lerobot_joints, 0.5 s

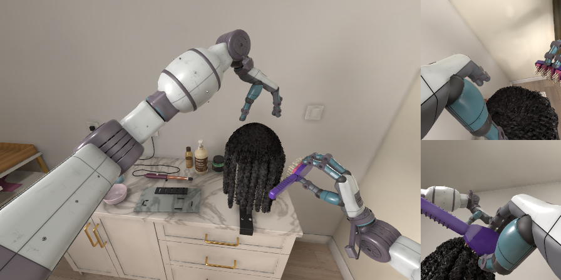R joints 31 65 -40 109 49 49 16, 639 -254 387, 70 72 1, 0 -2 100, 53, tips 22 20 153, 30 93 154, 6 93 154. L joints 96 12 -53 72 79 -85 -12, 789 -114 519, 0 -1 -100, -40 91 -1, 119, tips 21 13 152, 30 -130 154, 6 -130 155. Torso joints 543. Base. Head 6 29. Camera 152 9 750, 87 9 -48, 10 -100 0
{"right_j1.pos": 31.5, "right_j2.pos": 65.5, "right_j3.pos": -40.0, "right_j4.pos": 108.7, "right_j5.pos": 49.0, "right_j6.pos": 48.6, "right_j7.pos": 16.3, "right_grip.pos": 45, "right_thumb_x.pos": 22.2, "right_thumb_y.pos": 19.8, "right_thumb_z.pos": 153.3, "right_index_x.pos": 30.0, "right_index_y.pos": 93.1, "right_index_z.pos": 154.3, "right_middle_x.pos": 5.8, "right_middle_y.pos": 93.4, "right_middle_z.pos": 154.3, "left_j1.pos": 95.7, "left_j2.pos": 12.1, "left_j3.pos": -52.6, "left_j4.pos": 72.0, "left_j5.pos": 78.7, "left_j6.pos": -84.7, "left_j7.pos": -12.2, "left_grip.pos": 100, "left_thumb_x.pos": 21.0, "left_thumb_y.pos": 13.5, "left_thumb_z.pos": 151.6, "left_index_x.pos": 29.8, "left_index_y.pos": -129.8, "left_index_z.pos": 153.5, "left_middle_x.pos": 5.7, "left_middle_y.pos": -130.2, "left_middle_z.pos": 154.7, "t1.pos": 543.5, "forward.pos": 0.0, "left.pos": 0.0, "turn_left.pos": 0.0, "pan.pos": 5.6, "tilt.pos": 28.5}

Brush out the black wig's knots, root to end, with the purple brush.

{"right_j1.pos": 33.9, "right_j2.pos": 63.3, "right_j3.pos": -41.5, "right_j4.pos": 108.2, "right_j5.pos": 49.3, "right_j6.pos": 47.1, "right_j7.pos": 15.4, "right_grip.pos": 32, "right_thumb_x.pos": 27.3, "right_thumb_y.pos": 67.9, "right_thumb_z.pos": 138.2, "right_index_x.pos": 29.5, "right_index_y.pos": 60.9, "right_index_z.pos": 144.6, "right_middle_x.pos": 6.6, "right_middle_y.pos": 75.6, "right_middle_z.pos": 149.1, "left_j1.pos": 92.7, "left_j2.pos": 13.4, "left_j3.pos": -53.8, "left_j4.pos": 74.8, "left_j5.pos": 77.0, "left_j6.pos": -82.9, "left_j7.pos": -11.4, "left_grip.pos": 100, "left_thumb_x.pos": 21.0, "left_thumb_y.pos": 13.0, "left_thumb_z.pos": 152.6, "left_index_x.pos": 29.7, "left_index_y.pos": -129.7, "left_index_z.pos": 153.8, "left_middle_x.pos": 5.7, "left_middle_y.pos": -129.7, "left_middle_z.pos": 154.8, "t1.pos": 543.2, "forward.pos": 0.0, "left.pos": -0.2, "turn_left.pos": 0.0, "pan.pos": 5.6, "tilt.pos": 28.5}
